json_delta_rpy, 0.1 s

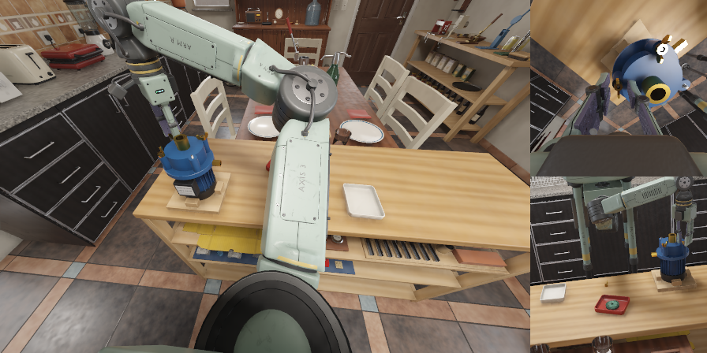R 642 299 215, 0 0 -100, -71 -71 0, 28. Base. Head 5 47. Camera 236 7 489, 68 6 -73, 9 -100 0

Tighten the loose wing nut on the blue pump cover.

{"arm": {"grip": 0.00}}
